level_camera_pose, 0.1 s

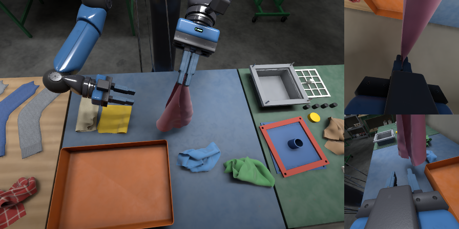R -122 504 277, 93 38 -1, -1 0 -100, 32. L 45 304 216, -23 47 -85, 97 14 -18, 6. Base. Camera 704, 5 92 39, 100 -6 0
R469626319593538499499500400032 L511576304477547415597514482006 B500500500

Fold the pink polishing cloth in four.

R470626319593538499499500400032 L511576304477547415597514482005
